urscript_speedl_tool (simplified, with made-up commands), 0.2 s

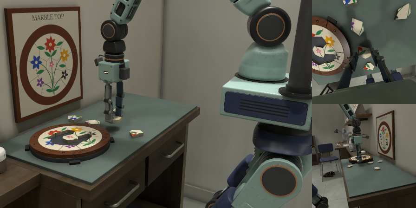R -129 395 1104, -1 100 1, 47 0 88, 47. Base. Camera 468, 1 31 95, 100 -4 0

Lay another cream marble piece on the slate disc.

speedl(in_tool([0.031, -0.064, -0.022, 0.00, 0.00, -0.09]), a=5)
rq_move(179)
set_base([0.000, 0.000, 0.00])
